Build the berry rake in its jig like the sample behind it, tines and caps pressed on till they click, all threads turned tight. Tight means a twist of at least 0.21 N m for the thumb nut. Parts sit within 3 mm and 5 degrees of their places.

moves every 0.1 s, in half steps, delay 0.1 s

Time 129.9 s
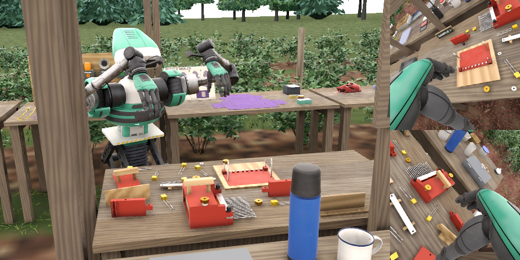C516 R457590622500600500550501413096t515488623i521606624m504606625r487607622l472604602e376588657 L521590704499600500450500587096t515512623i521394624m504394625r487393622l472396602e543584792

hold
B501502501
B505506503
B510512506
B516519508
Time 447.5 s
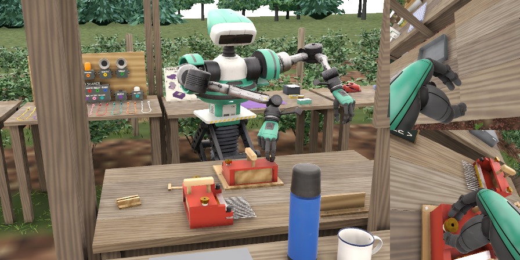C516 R573644636500600500483500401029t516524624i524567625m507569625r490543555l478542550e493571670 L666626705500600500455500589032t515477624i524430626m506430625r490460566l479461559e660561811

R500500500500380500500i500502500m500501500
R500500500500388498500r500498507l501498506e420494508
R500498498502400498500r500499504l501499503
R500498500502408500500r500500502
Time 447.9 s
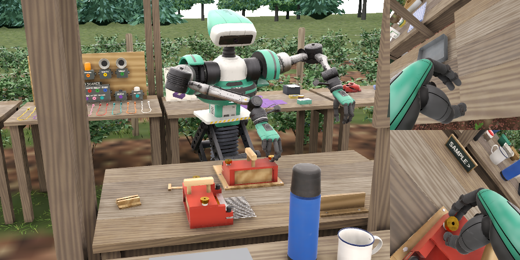C516 R573644636499600499559500419030t516524624i524569625m507569625r490541561l478540555e477569671 L666626705500600500455500589032t515477624i524430626m506430625r490460566l479461559e660561811

R500500498502416500500r500500502l500500502
R499500496500422498500
R499500496500424498500
R502500498500420500500r500500502l500500502e510558497
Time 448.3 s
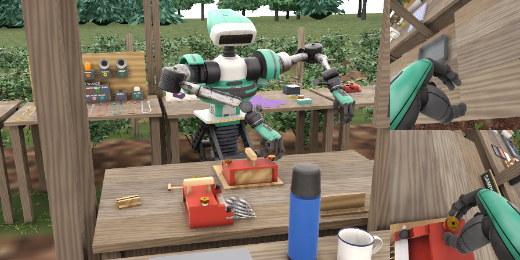C516 R573644636499600499593500463030t516524624i524569625m507570625r490541564l478540557e474573672 L666626705500600500455500589032t515477624i524430626m506430625r490460566l479461559e660561811

R502498498502414500500t499500500
R500500500502408498500t499500500
R500500498500396498500t500500501r500499501
R502502500500388500500
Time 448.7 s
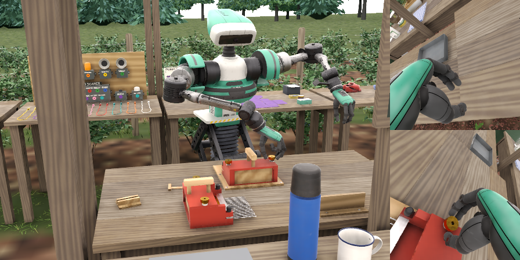C516 R573644636500600500598500522031t515524624i524569625m507570625r490541565l478539559e483584671 L666626705500600500455500589032t515477624i524430626m506430625r490460566l479461559e660561811

R502500500500388500500
R502500500500394500500
R500500500498416500500
R500498502498444502500
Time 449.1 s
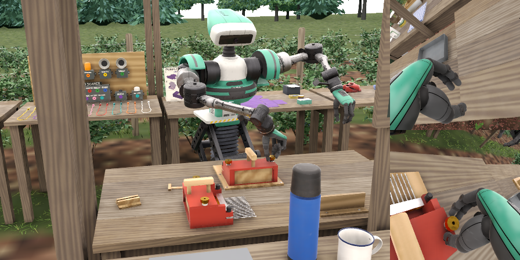C516 R573644635501600501557499582031t515524625i524569625m507570625r490540566l478540559e508586673 L666626705500600500455500589032t515477624i524430626m506430625r490460566l479461559e660561811

R498498500498466502500
R498500498498472502500
R498500500498476502500e596492544
R501498504498484502500e574494539
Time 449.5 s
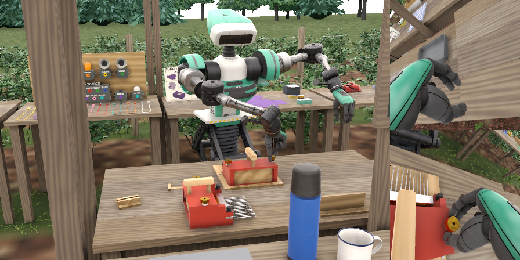C516 R573644635501600500535499594031t515524625i524569625m507570625r490540566l478540559e525585679 L666626705500600500455500589032t515477624i524430626m506430625r490460566l479461559e660561811

hold
hold
hold
hold
